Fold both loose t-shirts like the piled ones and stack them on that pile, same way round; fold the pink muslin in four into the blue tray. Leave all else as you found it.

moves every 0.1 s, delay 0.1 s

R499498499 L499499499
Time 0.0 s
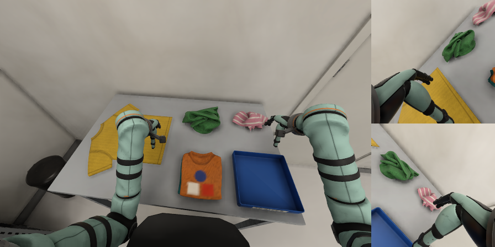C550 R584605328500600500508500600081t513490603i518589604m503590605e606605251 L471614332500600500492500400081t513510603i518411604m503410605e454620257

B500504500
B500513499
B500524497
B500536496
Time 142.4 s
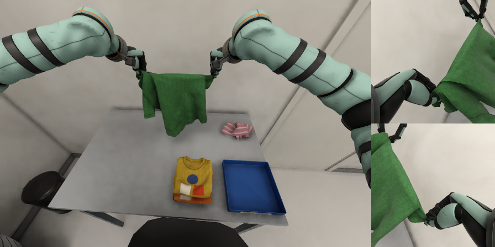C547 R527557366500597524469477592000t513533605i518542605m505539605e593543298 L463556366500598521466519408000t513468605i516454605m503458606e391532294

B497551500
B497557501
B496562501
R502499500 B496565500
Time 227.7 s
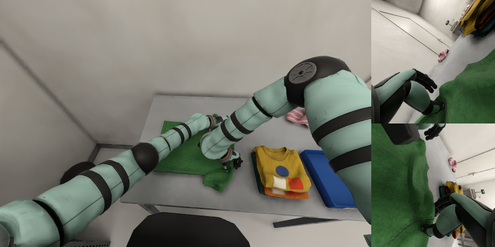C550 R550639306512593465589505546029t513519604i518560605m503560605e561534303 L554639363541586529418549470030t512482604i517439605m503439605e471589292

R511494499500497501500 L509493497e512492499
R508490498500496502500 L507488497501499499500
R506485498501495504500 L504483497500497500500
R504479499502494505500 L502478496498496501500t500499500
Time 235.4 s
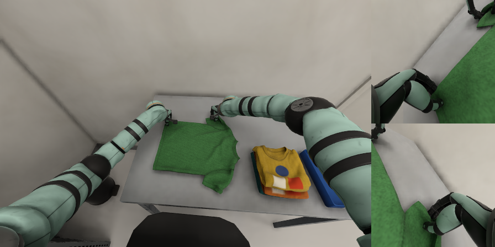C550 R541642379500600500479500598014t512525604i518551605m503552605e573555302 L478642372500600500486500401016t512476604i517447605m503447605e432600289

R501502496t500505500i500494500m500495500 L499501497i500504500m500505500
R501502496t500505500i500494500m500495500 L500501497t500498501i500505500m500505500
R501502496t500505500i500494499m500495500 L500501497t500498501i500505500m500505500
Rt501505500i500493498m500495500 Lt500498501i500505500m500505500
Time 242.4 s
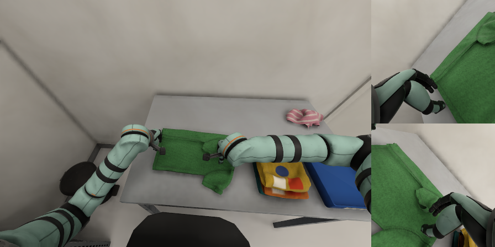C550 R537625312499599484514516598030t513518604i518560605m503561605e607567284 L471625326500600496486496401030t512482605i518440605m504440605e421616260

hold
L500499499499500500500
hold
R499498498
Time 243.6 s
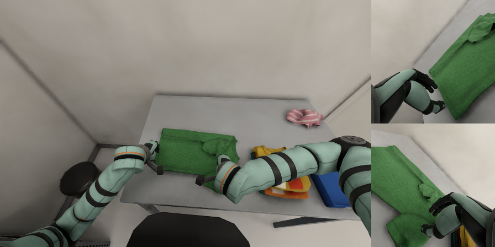C550 R532626297501600500527499596030t513518604i518560605m503561605e599578286 L470627314500600506489506401030t512482605i518440605m504440605e415617247

R498514487507505498500e488556451 L501512491505499500500
R497517488508505497500e487534464 L500515492505500500500
R496519490507505497500e489525471 L499518494505500499500
R497520493505503498500e494513484 L499519496504500499500
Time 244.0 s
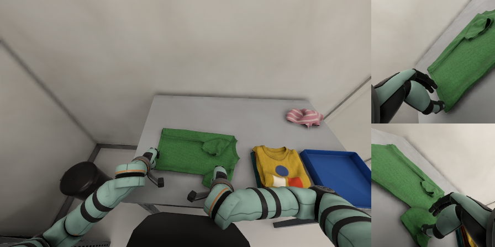C550 R529633292504599511533488593030t513518604i518560605m503561605e593605264 L470634310500599514490514401030t512482605i518440605m504440605e409616240

R498519495504502498500e498504495 L500517497503500499500
R499515498503501499500e498501499 L501512498
R500509499 L500507499501500500500
L500504498
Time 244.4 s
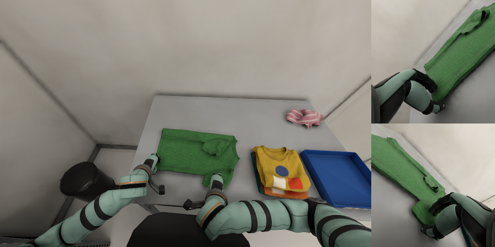C550 R529641290507598518536481591030t513518604i518560605m503561605e591609260 L470641310502598518490518402030t512482604i518440605m504440605e406614237

hold
Rt499497501 Lt501503501
R501502501t499499501i500499500m500499500 Lt501504501
Rt500504500i500496500m500498500
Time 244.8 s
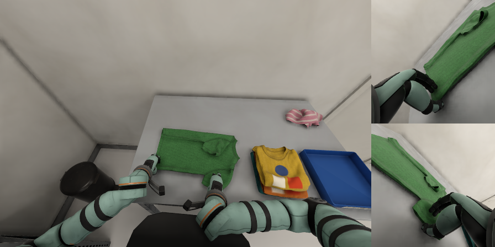C550 R528641290506598518536481591027t513520603i518560605m503561605e591609261 L470641309502598518490519402027t512479604i518440605m504440605e406614238

Rt500509499i500493499m500496499 Lt501505501
R502502502501500499500t500513497i500491498m500495499 L500503502501500500500t501498501i500504500m500505500
R502502503502500499500t501512497i500492498m500494499 L500503503502500500500
R501500503502501499500t501509497i500493498m500495499e499503496 L500503503503500500500i500505500m500505500
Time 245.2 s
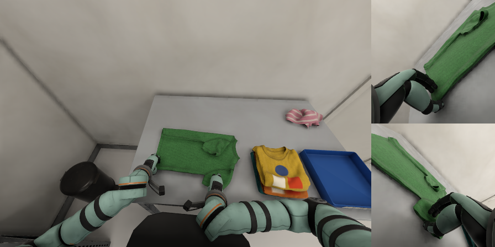C550 R529642290507598518536481591015t514528603i518553604m503557604e591609261 L470641310502598519490519402026t512479604i518441605m504441605e406614238

R500499502502501499500m500496499e498505493 L500504503503500500500t501495500i500505500m500505500
R500499502502500499500t500504499i500496499m500496499e499503495 L500504503503500500500t501495500i500505500m500505500
R501499502502500499500e500502496 L500504504503500500500i500505500m500505500
R501499502502500499500t500504499i500496499e500501497 L500503504503500500500t500497500i500505500m500505500
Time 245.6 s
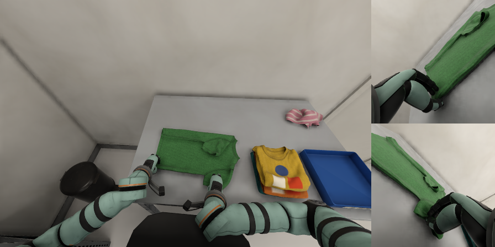C550 R529642291508597521537477590002t514535600i518548603m503552603e591610259 L470641310502598522490522403016t512475604i518447605m504447605e405614237

R501499502502500499500t500505499m500498500e500501497 L500503504t500497500i500505500m500505500
R501499502502500499500i499495499m500498500e500502497 L500503503503500500500i500505500m500505500
R501499502502500499500t500506499m500497500e500502497 L500502503t500498501i500505500m500505500
R501499502502500499500t500506498i499494498e501501497 L500502502502499500500t500499501i500506500m500505500
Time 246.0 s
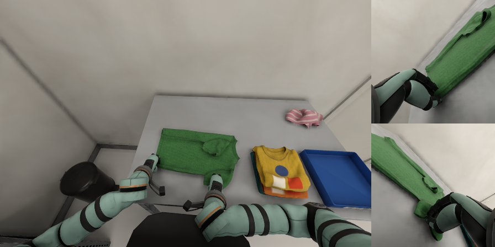C550 R529642292510597524536474590000t514536601i518548603m503550603e591611257 L470642311503597526490526404004t513470604i518453606m504453605e404614237

Rt500507498i500493498m500497500e501500499 Lt500499501i500506499m500506500
Rm500497499 Lt500497500i500507498m500506499
Rt501508497m500497499 Lt500499500i499505498m500504499
Ri500492498m500497499 Lt500494499i499507498m500504498
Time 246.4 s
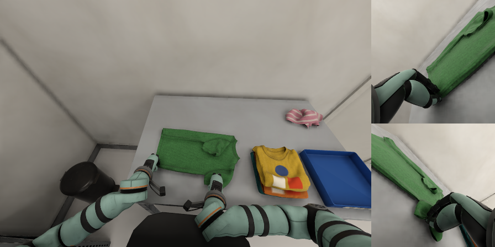C550 R530642292511596526536472589000t513536602i518547604m503548604e591611257 L470641312503596527491527404000t513468604i519457606m503458606e405614237

Lt501488496i498510496m501506497
Rt501508497m500497499 Lt502484494i498513495m501507496
Rt501508497i499493497 Lt502483493i498514494
Rm501497499
Rt501507497 Lm500507496
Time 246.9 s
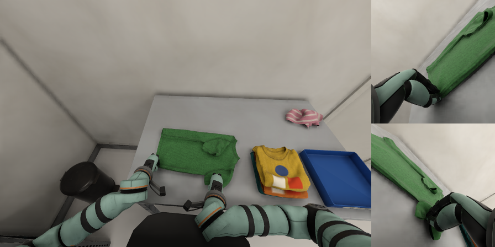C550 R529642292511596526536472589000t514538601i518544604m503546604e591611257 L470641312503596527491527404000t512467604i517457606m504459606e405614237

hold
Rm500497499 L499502501
Lm501507496
R499500500
R499500501
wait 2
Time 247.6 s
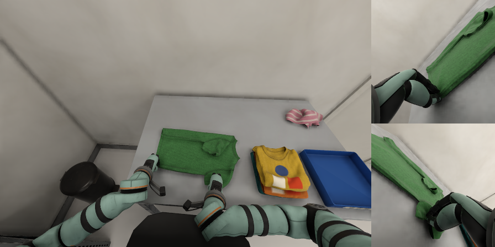C550 R529642293511596526536472589000t514538601i518544604m504546604e590611257 L470641312503596527491527404000t512467604i517457606m503459606e405614237

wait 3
R501496502499499501500 L499500502499500501500
R501492504497498501500e505497502 L499498503497500501500
R501487507495496501500e505497501 L500495504495500500500
R501483509494495502500e506497501 L501492505494500500500
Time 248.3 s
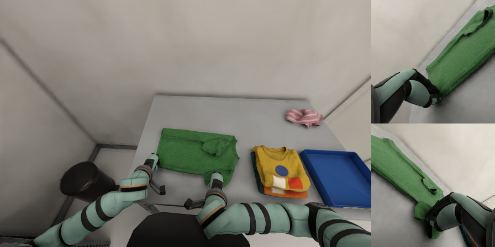C550 R530641293509597524535475590000t514538601i518544604m504546604e592610257 L470641312502597525490525404000t512467604i517457606m503459606e405614238

R502481510494495502500e505496502 L501489505494501501500
R502481510494495502500e505494506 L501489504493501501500
R502481510494495502500 L501490504493500501500
R502482509495495502500 L501490504494500501500
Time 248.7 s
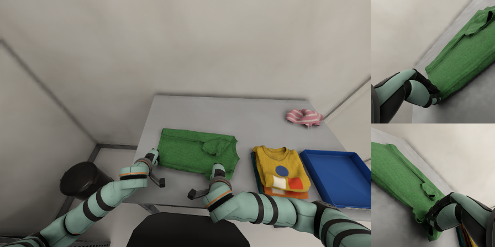C550 R530633297505599514528485595000t514538601i518545604m504546604e594609258 L471638314502599515489516402000t512467604i517457606m503459606e408615242

R501486507496497502500 L501492503495500501500
R501491504497498501500 L500495501497500501500
R501495501 L500497500
hold
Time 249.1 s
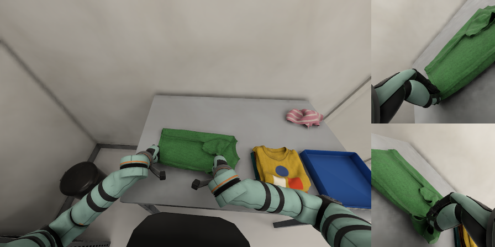C550 R530628300502600508523492597000t514538601i518545604m504546604e595606261 L471635315500600508489508401000t512467604i517457606m503459606e411616246

L500498499
hold
hold
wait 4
R501496503499499500500 L500498501498500500500
